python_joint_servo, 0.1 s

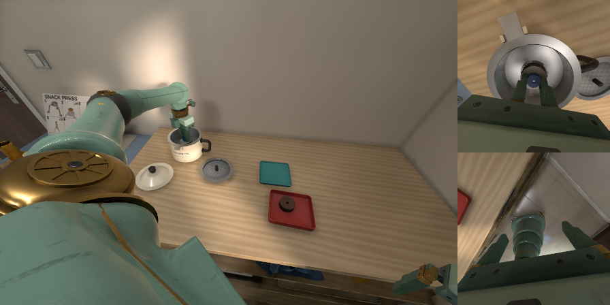R joints 104 41 -103 122 -117 96 -129, 382 -152 189, 0 0 -100, 0 -100 0, 110. L joints 67 75 -76 53 119 -90 11, 390 677 90, -1 1 -100, 14 -99 -1, 25. Torso joints 384. Base. Head 48 42. Camera 106 62 578, 50 55 -67, 74 -67 0
right.servo_j([1.807, 0.720, -1.802, 2.125, -2.050, 1.678, -2.260])
right.gripper.move(0.110)
left.servo_j([1.170, 1.314, -1.332, 0.918, 2.071, -1.569, 0.189])
left.gripper.move(0.025)
torso.move(0.384)
base.move(0.000, 0.000, 0.000)
head.move(0.836, 0.731)

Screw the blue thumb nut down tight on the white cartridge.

right.servo_j([1.808, 0.718, -1.802, 2.122, -2.049, 1.679, -2.261])
left.servo_j([1.132, 1.301, -1.275, 0.905, 2.056, -1.584, -0.332])
left.gripper.move(0.014)
base.move(0.000, 0.000, -0.001)
head.move(0.834, 0.732)
